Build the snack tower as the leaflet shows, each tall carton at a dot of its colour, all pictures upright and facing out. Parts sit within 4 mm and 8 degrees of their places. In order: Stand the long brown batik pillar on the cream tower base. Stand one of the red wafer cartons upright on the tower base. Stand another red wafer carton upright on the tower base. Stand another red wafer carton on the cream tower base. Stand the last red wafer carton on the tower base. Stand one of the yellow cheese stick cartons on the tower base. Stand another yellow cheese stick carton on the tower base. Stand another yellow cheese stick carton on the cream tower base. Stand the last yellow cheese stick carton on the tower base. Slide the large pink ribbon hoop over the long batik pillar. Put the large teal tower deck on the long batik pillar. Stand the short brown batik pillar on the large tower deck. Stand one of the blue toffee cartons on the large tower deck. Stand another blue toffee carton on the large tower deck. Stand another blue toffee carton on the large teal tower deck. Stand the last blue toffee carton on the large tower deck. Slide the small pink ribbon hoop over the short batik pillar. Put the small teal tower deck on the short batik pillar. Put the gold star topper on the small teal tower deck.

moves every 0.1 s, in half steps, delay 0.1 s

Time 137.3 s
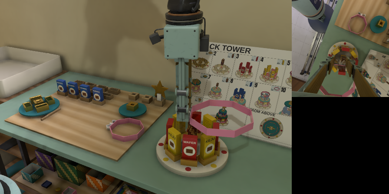C527 R523597421502600499524500597047e451426385

R427514541
R439524533
R465528520
R485526509
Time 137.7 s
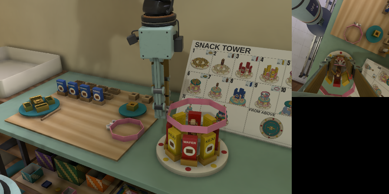C527 R509600429502600499524501597047e444424389

R497516500
hold
hold
hold
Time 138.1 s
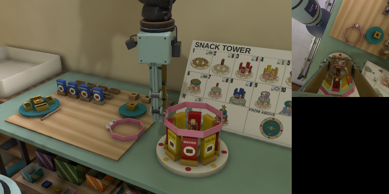C527 R508603430501600500524500597047e446425391

R500504500
R500506500
R500508500
R497510500
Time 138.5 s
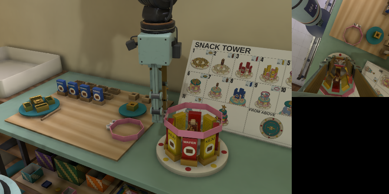C527 R508604430500600500524500597047e447426391

R499510502
R500510500
R501510498
R500510500
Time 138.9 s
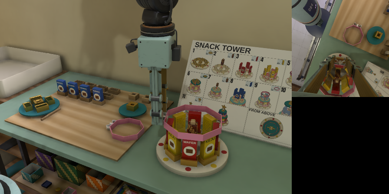C527 R508606430500600500524500597047e448426392

hold
hold
hold
R500508500
R500516500
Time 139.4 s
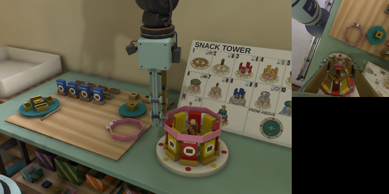C527 R508607430500600500524500597047e449427392

R500528500
R500536500
R500544500
R500546500
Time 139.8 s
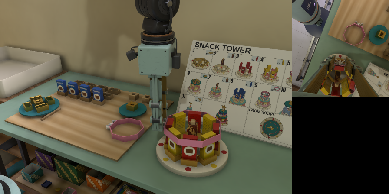C527 R508612430500600500524500597047e453429395

R500542500
R500534500
R500526500
R500516500
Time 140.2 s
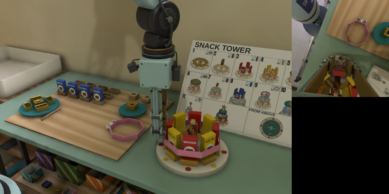C527 R508620430500600500524500597047e460433399

hold
R500502500
hold
hold
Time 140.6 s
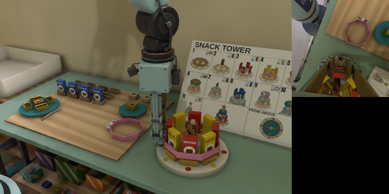C527 R508622430500600500524500597047e461434400

R500502500500500500510
hold
hold
hold
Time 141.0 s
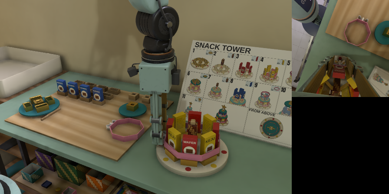C527 R508623430500600500524500597057e461434400

R500496500
R500486500
R497470500
R486446507500498500503
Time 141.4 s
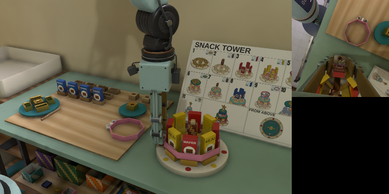C527 R508621430500600500524500597057e460433400

R470428517500494500509
R442440533500488500500
R418466549500484500507
R403490558500482503500
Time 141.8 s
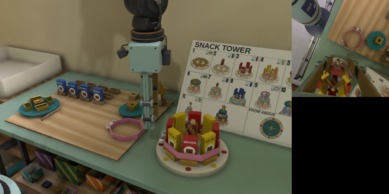C527 R500609435501600500519499598069e447427395

R398498558500480503507
R399504560502478504500
R396506560502478504506
R398508558502480504500
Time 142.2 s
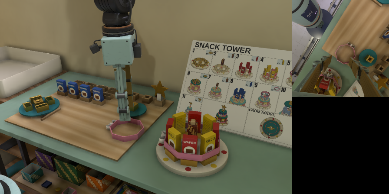C527 R480608447503600499505501600082e436424399

R395508559502480507506
R398508558502480507500
R398508558503480505507
R396508560503480505500
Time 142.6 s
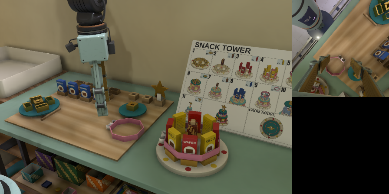C527 R459610458503600499491502600094e426424406

R398508558504480508506
R396508560504478508500
R398508558502478507506
R396508557502480507500
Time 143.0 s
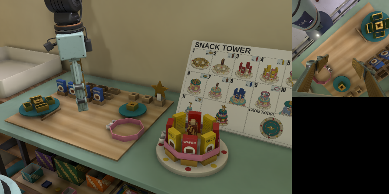C527 R439611471503600499476501597108e417425413

R398510558502480507506
R396508560502480507500
R396508560502480507506
R398510558502480507500
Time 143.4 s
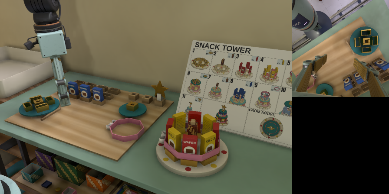C527 R418612482503600499463502593120e407427421

R399510557502480507506
R403512555502480507500
R411516551502482507503
R422522545503484505500
